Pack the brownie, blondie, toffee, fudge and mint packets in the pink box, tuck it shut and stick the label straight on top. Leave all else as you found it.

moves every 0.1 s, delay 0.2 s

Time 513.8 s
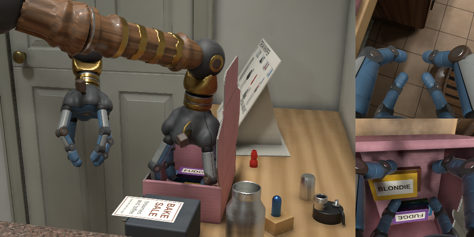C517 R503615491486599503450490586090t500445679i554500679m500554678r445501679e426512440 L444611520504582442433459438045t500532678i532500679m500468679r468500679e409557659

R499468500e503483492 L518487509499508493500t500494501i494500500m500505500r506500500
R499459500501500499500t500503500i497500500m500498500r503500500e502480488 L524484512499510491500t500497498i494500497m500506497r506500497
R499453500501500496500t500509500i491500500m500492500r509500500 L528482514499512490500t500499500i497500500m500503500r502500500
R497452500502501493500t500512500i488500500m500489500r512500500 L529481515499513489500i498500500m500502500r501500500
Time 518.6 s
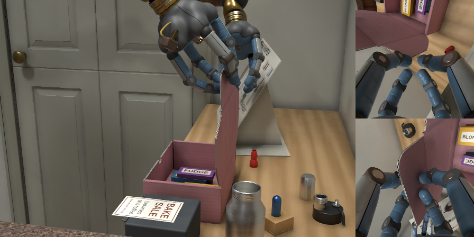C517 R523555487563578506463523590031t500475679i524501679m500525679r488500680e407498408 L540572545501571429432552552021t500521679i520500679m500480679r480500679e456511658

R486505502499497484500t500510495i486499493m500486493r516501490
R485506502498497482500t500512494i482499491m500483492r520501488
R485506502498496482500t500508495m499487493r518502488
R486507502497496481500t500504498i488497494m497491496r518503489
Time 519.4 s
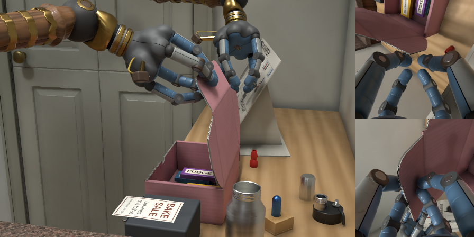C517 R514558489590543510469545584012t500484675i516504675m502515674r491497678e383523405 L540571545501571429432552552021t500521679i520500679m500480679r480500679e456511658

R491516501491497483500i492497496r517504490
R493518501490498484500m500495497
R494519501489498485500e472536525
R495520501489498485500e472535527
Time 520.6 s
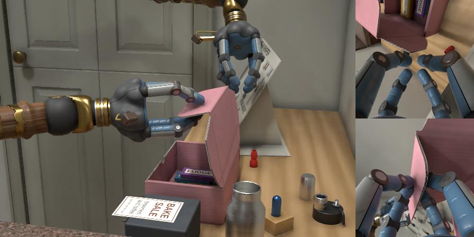C517 R509570491599496512496580560010t500483675i513501674m501513673r491495678e352558426 L540572545501571429432552552021t500521679i520500679m500480679r480500679e456512657

R499499500500500500500m499508504r502506499
Rt500497501
Rr503505499
Rt500501500
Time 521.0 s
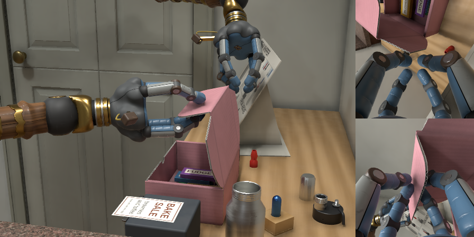C517 R509570491599496512496580560022t500478677i519500676m500520676r491496678e352558426 L540572545501571429432552552021t500521679i520500679m500480679r480500679e456511658

hold
Rt500502500i499500500m500499500r504504498
R498500500502500502500i498500499m500498499r504504497
R496496500506500507500t500496500i503500500m500503500r494504499
R490492501509500510500t500490501i511500501m500510501r481504501
R481488504508501511500t500487502i514500503m500513503r476504502
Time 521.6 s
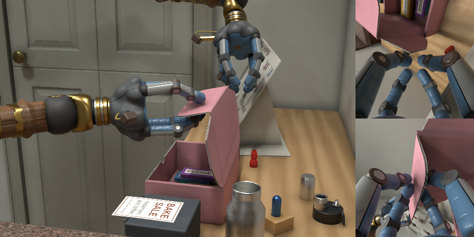C517 R509570491599497512495579561022t500479677i519500677m500521677r492496678e352558426 L540572545501571429432552552021t500521679i520500679m500480679r480500679e456511658

R474486507505501511500i512500502r477504501
R472484507504501510500m500506501r483503500
R474485507504500509500t500499500
R478488505503500508500r499500501
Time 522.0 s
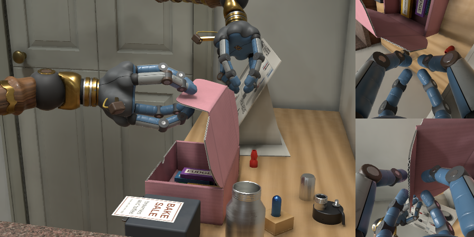C517 R503566492599509511486571569042t500469679i529500678m500530678r473498679e354549416 L540572545500571429432552552021t500521679i520500679m500480679r480500679e456511658

R484491503502501506500r503499501
R492495502501500503500r505499500
hold
R500499500500500500500
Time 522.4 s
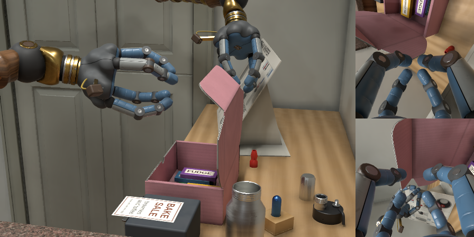C517 R492561495597522511477564573048t500466679i534500679m500534679r463500679e355542409 L540572545501571429432552552021t500521679i520500679m500480679r480500679e456511658

hold
R500498499500500501500t500501500m500499500
R503495498501501504500t500504498i494500498m500494498r506500498
R508491497502502508500t500501500i500499500m500499500r500501500
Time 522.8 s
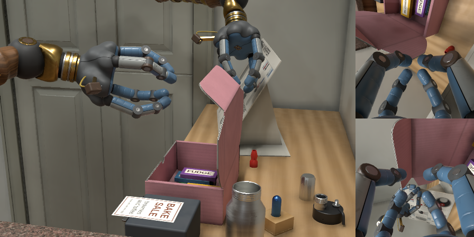C517 R492561495597523511476564573048t500466679i534500679m500534679r466500679e356542408 L540572545501571429432552552021t500521679i520500679m500480679r480500679e456511658

R513487496503503512500t500504499i494500498m500494498r506500498
R516484496503503515500t500508497i489500495m500489495r511500495
R517482496503503517500t500499500i501500500m500501500r499500500
R517481496504504517500t500497501i503500502m500504502r496500502
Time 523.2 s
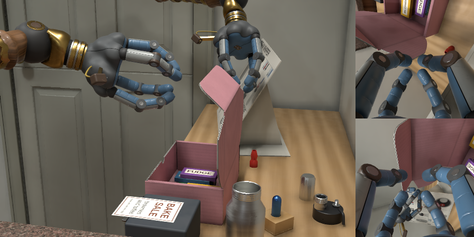C517 R496558493594534510471558576043t500469678i532500678m500531678r469500678e365535405 L540572545501571429432552552021t500521679i520500679m500480679r480500679e456511658

R517482496504504517500r493500504
R516486495503503515500t500502501i500500502m500499502r500500502
R515494496502502510500i497500501r508500501
R515503496501501506500t500504500i496500500m500496500r505500500
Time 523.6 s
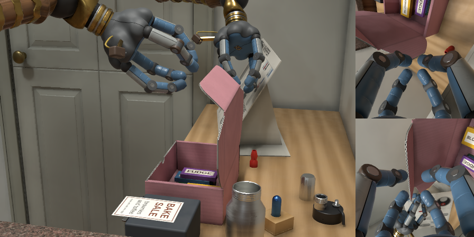C517 R504551491583556507462545581042t500469678i531500678m500530678r469500678e384519402 L540572545500571429432552552021t500521679i520500679m500480679r480500679e456511658

R515509495t500504500i495500500m500495500r505500500
R514513495t500504500i495500500m500495500r504500500
R513514495500500500500t500504500i495500500
R511512496t500502499i496500498m500496498r505500498
